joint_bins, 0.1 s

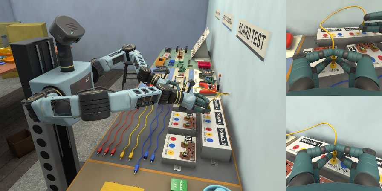R joints 107 19 -110 82 -148 39 -6, 711 10 121, 90 30 -30, 33 -94 4, 0, tips 19 -4 109, 19 8 109, -19 13 129, -19 -11 130. L joints 115 60 -116 127 -152 52 -2, 579 163 91, 91 -18 -38, -18 -98 3, 0, tips 19 4 109, 19 -8 109, -19 -14 130, -19 10 130. Torso joints 483. Base. Camera 612 -814 539, -21 88 -43, 97 22 -1

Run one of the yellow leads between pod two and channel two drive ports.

127 127 128 127 127 128 129 0 128 128 128 128 128 128 128 128 128 128 128 128 126 127 128 127 126 128 129 0 128 128 128 128 128 128 128 128 128 128 128 128 128 128 128 128
